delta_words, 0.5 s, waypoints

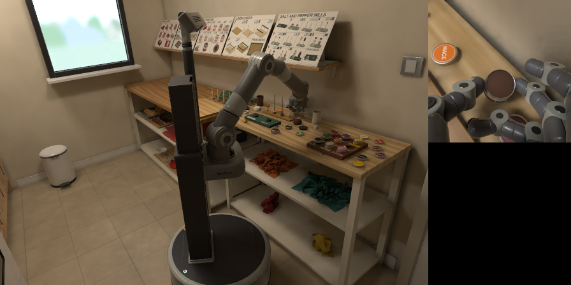R 501 623 1798, 14 65 75, 98 -2 -17, 37, tips 0 -31 175, 30 41 178, 0 30 184, -30 -24 134. Base. Camera 675, -3 42 91, 100 8 0

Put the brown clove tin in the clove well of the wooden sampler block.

R right 21 up 69 near 170 tipaway 1 cw 6 close 15t500513496i500500500m500481496r500500500 B500500500
